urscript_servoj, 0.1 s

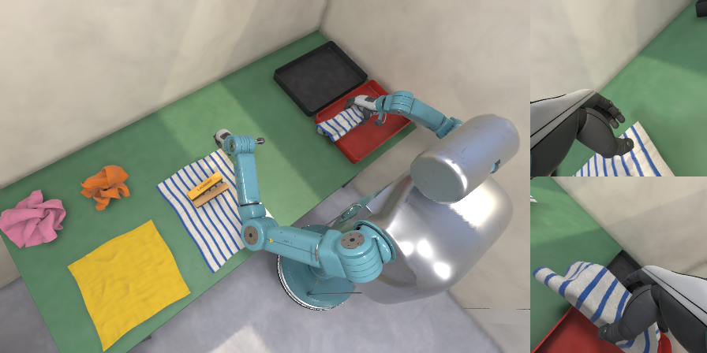R joints 19 52 -20 135 33 -87 44, 419 -270 965, 0 1 -100, 100 2 0, 67, tips 15 6 125, 21 88 126, 4 88 126. L joints 46 24 -34 82 23 -72 29, 612 225 902, 0 0 -100, -100 -1 0, 30, tips 15 -24 124, 21 -69 125, 4 -69 125. Torso joints 348. Base. Camera 160 551 1939, 24 -33 -91, -61 -79 13
servoj([0.3246, 0.8994, -0.3438, 2.3489, 0.5757, -1.5143, 0.7643]) # right
rq_move(78) # right
set_thumb([0.015, 0.006, 0.125]) # right
set_index([0.021, 0.088, 0.126]) # right
set_middle([0.004, 0.088, 0.126]) # right
servoj([0.7970, 0.4225, -0.5926, 1.4244, 0.3958, -1.2541, 0.4985]) # left
rq_move(174) # left
set_thumb([0.015, -0.024, 0.124]) # left
set_index([0.021, -0.069, 0.125]) # left
set_middle([0.004, -0.069, 0.125]) # left
set_torso([0.348])
set_base([0.000, 0.000, 0.0000])

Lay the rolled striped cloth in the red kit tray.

servoj([0.1813, 1.0254, -0.2039, 2.3362, 0.6637, -1.3844, 0.7342]) # right
rq_move(117) # right
set_thumb([0.017, 0.039, 0.120]) # right
set_index([0.020, 0.067, 0.124]) # right
set_middle([0.004, 0.078, 0.124]) # right
set_index([0.021, -0.070, 0.125]) # left
set_base([0.000, 0.000, 0.0001])
